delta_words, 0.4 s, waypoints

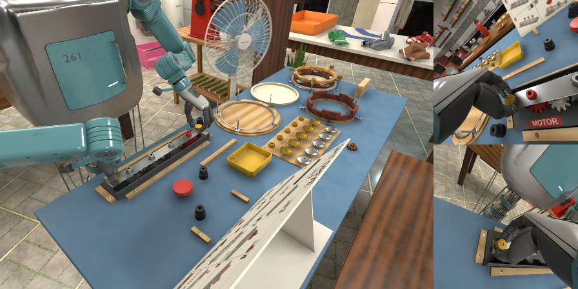R -277 505 517, 0 100 0, -40 0 92, 27, tips 16 26 124, 23 68 125, 7 68 125. L -58 505 777, 0 100 -1, -95 0 30, 27, tips 15 -26 124, 24 -67 125, 7 -68 125. Base. Camera 560, 1 60 80, 100 -1 0

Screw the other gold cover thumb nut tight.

R right 0 ccw 13 close 9t500502500i500493500m500494500 L left 1 down 1 away 1 tipaway 1 ccw 12 close 7t500498500i499503500m500508500 B500500500
